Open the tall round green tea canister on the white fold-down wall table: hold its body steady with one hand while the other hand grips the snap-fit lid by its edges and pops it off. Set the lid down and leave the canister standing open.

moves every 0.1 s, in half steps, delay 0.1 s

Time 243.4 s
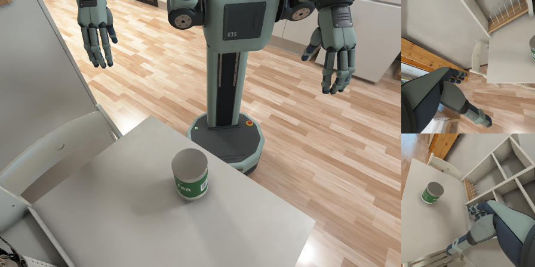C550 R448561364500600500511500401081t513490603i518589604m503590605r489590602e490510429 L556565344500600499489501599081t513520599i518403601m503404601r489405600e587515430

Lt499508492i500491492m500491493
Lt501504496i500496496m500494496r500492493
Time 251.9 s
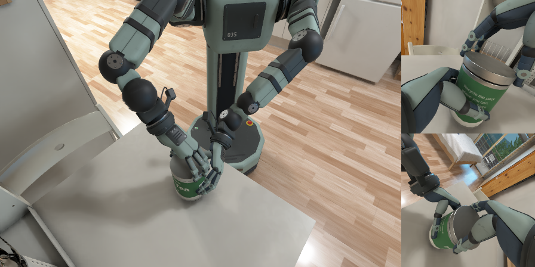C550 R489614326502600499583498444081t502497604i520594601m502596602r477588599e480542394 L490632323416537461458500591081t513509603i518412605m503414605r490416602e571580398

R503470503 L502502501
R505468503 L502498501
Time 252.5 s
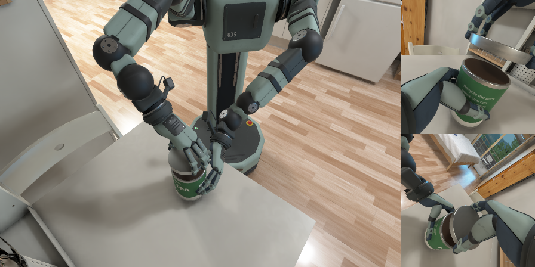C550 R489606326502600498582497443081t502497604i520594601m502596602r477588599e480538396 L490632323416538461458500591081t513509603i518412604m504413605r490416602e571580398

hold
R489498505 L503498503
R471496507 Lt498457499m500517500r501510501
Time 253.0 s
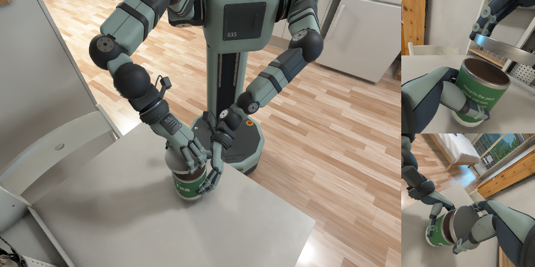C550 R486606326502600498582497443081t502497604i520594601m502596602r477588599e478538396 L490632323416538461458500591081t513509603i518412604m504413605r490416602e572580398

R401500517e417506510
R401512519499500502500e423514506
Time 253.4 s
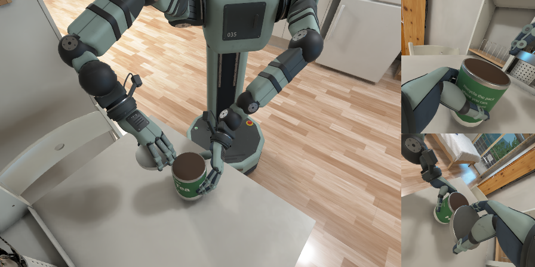C550 R466607329501600498582498443081t502497604i520594601m502596602r477588599e464539398 L490632323416538461458500591081t513509603i518412604m504413605r490415602e572580398

R447578510 L502498501
R465592508
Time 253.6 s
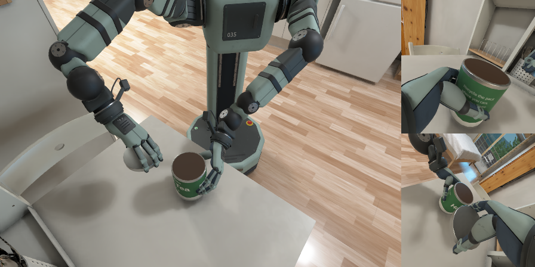C550 R458613330500600498582498443081t502497604i520594601m502596602r477588599e459542398 L490632323416538461458500591081t513509603i518412604m504413605r490415602e572580398

R481600508499500502500
R491596505499500504500
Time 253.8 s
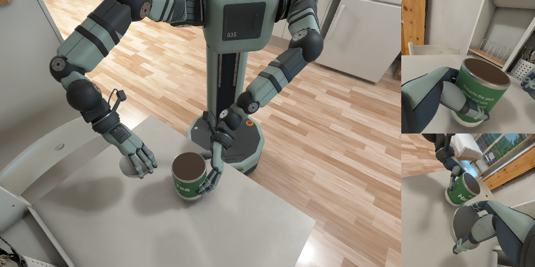C550 R454622331500600498582499443081t502497604i520594601m502596602r477588599e456548396 L490632323416538461458500591081t512509603i518412604m504413605r490415602e572580398

R497576503
R499554504
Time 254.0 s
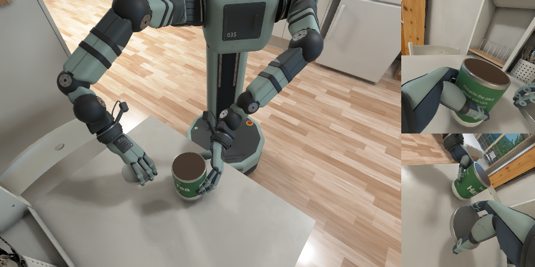C550 R453633331499600498582500443081t502497604i520594601m502596602r477588599e456554394 L490632323416538461458500591081t512509603i518412604m504413605r490415602e572580398

R501536504
R503528503
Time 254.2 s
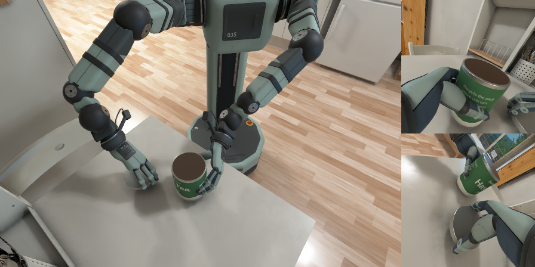C550 R452639331498600498582500443081t502497604i520594601m502596602r477588599e455557392 L490632323416538461458500591081t512509603i518412604m504413605r490415602e572580398

R503520503
R503514503
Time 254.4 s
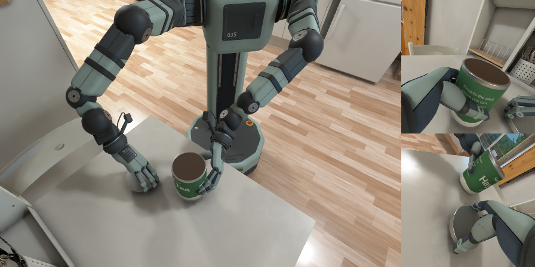C550 R452642331498600498582500443081t502497604i520594601m502596602r477588599e455560392 L490632323416538461458500591081t512509603i518412604m504413605r490415602e572580398

R502506501
hold
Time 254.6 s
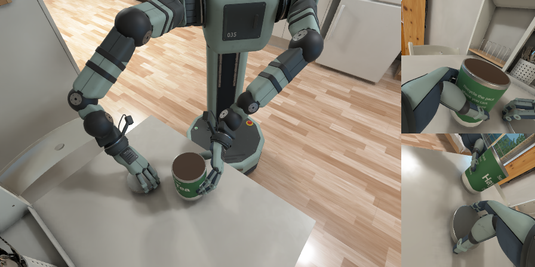C550 R452644331498600498582500443081t502497604i520594601m502596602r477588599e455561392 L490632323416538461458500591081t512509603i518412604m504413605r490415602e572580398

hold
R501500504t500530501i499489503m501489502r502490502 Lt499468502i499516503m500513501r500508501
R501498504t500510502i499496502m500496501r501497501 Lt499489502i500505501m500504500r500503501
Rt500499500i500501500m500501500r500501500 Lt500501500i500500501m500499500r500499500
Li500500501
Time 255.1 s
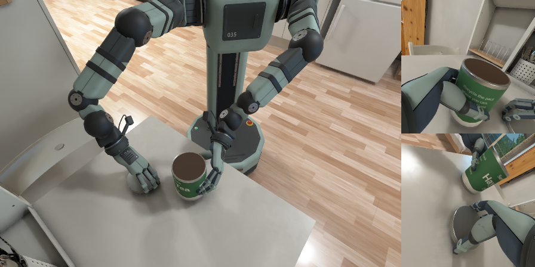C550 R452644331498600497582500443081t503495603i520595601m502596602r477589599e455561392 L490632323416538461458500591081t512510603i518411604m503412605r490414602e572580398

Ri500500499m500501499r500501500 Li500500501r500499500
Rt500501500i500500499m500501499r500501500 Lt500499500i500501500m500499500
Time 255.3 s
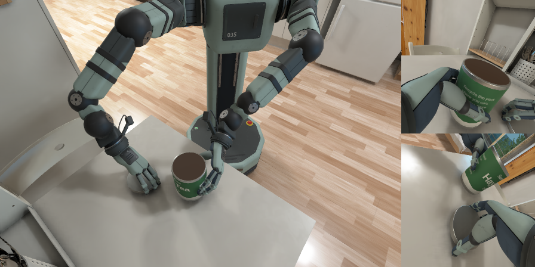C550 R452644331498600498582500443081t503493603i520596601m502598602r477590599e455561392 L490632323416538461458500591081t513513602i518409603m503412605r490414602e572580398

Rt500499499i500503497m500503497r499503500 Lt499500500i500499500m500497499r500497500
R502496501t503491496i499508494m501506495r503507499 L501498504t500504498i500495497m500493497r500493498
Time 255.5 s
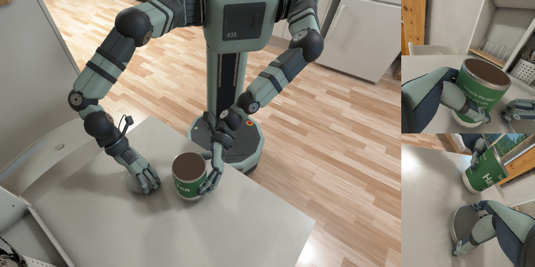C550 R452644331498600498582500443081t502493603i520596600m502598601r477591599e455561392 L490632323416538461458500591081t513512602i518410604m503411605r490413602e572580398

R502490501t507483492i498511492m501509493r505511496 L508494506t500508496i500492495m500491495r500490496
R503480503t507481491i498511492m501510492r508512493 L515490510t500508495i500491494m500489493r500490495
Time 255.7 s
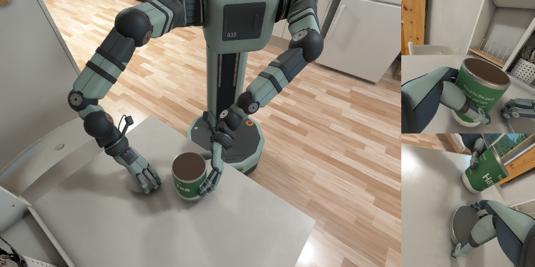C550 R452644331498600498582500443081t504489601i520601596m502602598r478596599e455561392 L490632323416538461458500591081t512515601i518407602m503407603r490409601e572580398

R503462503t503486491r506512491 L532482516t501509495i500491494m500489493r500491494
R503442503t505491493r506508494 L546474522t499508494i500492494m500490493r500491494
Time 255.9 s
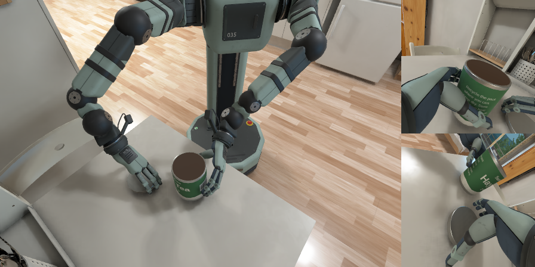C550 R452642331498600497582500443081t509476595i518608591m503608593r483603594e455560392 L492631324416538461458500591081t512520598i518401598m503400599r490402598e573579398

R503422503r505506495 L561462530t498505496m500495496r500493495
R503406503t506497497 L569452536t500502497i500498498m500499499
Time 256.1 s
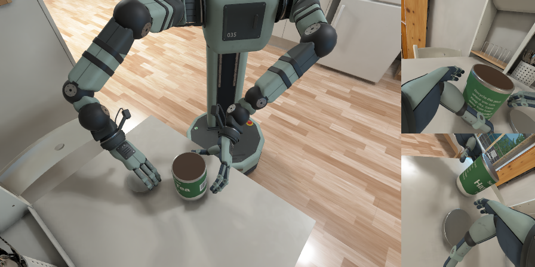C550 R452635331498600497582500443081t511470592i518609590m503610591r486609590e455556393 L497628326416538461458500591081t512526595i518396595m503394595r490397594e578575397

R503398503t500499498 L571442535
R503402503 L564440533t501500500e574454511
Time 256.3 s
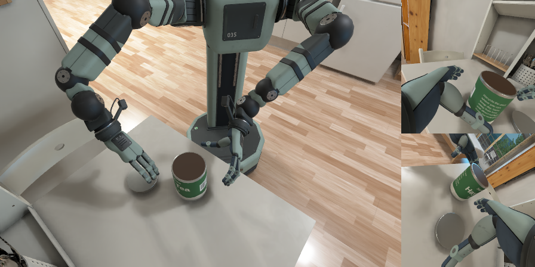C550 R452625331498600497582500443081t514469590i518610590m503611591r489611588e456550395 L505623330416538461458500591081t512527593i518395594m503394594r490394592e586569397

R501426502t498500499r501500500 L547450524e556464513
R501454502 L529466514
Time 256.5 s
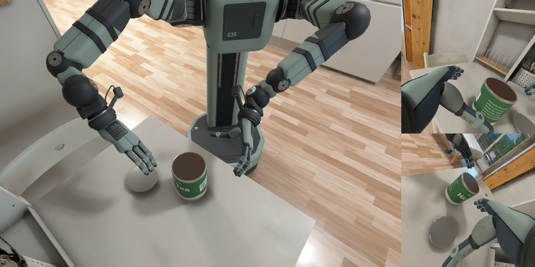C550 R452615331498600497582500443081t513469589i518610590m503611591r489611588e456545397 L511617333416538461457500590081t513526593i518395594m503394595r490394592e594564398

R501480502 L512484507
R501492502 L503494503
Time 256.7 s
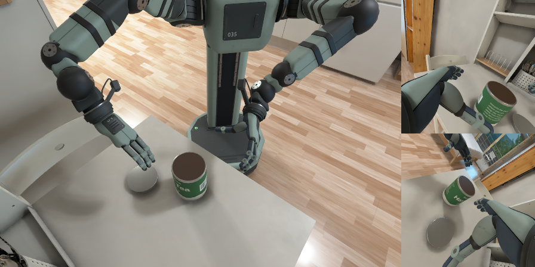C550 R452612331498600497582500443081t512469589i518610590m503611591r490611588e455543398 L513614334416538461458500591081t513526594i518395594m503394595r490394592e598561399

hold
hold
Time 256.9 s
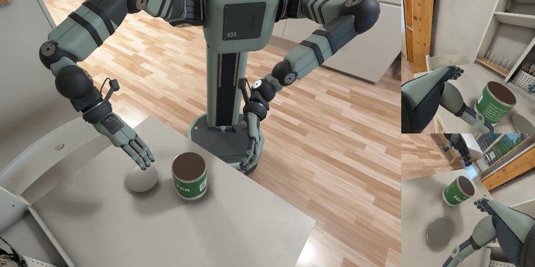C550 R452612331498600498582500443081t512469589i518610590m503611591r490611588e455543399 L513614334416538461458500591081t512527594i518395594m503394595r490394592e598560400

hold
hold
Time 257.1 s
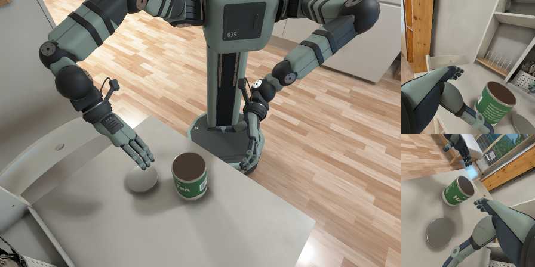C550 R452611331498600498582500443081t512469589i518610590m503611591r490611588e455543399 L513614334416538461458500591081t512527594i518395594m503394595r490394592e598560400

R503498503
hold
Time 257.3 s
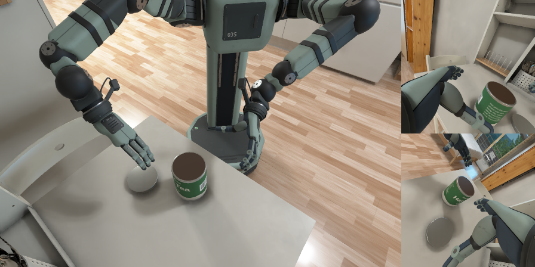C550 R452611331498600497582500443081t512469589i518610590m503611591r490611588e455542399 L513614334416538461458500591081t512527594i518395594m503394595r490394592e598560400

hold
R503498503
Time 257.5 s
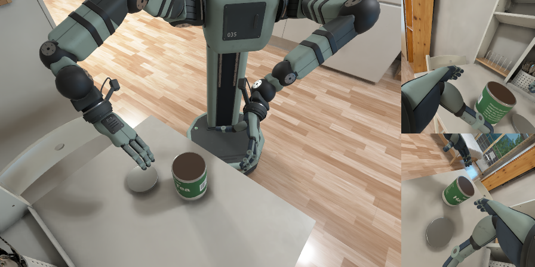C550 R452611331498600497582500443081t512469589i518610590m503611591r490611588e455542399 L513614334416538461458500591081t512527594i518395594m503394595r490394592e598560400

hold
hold
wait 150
done
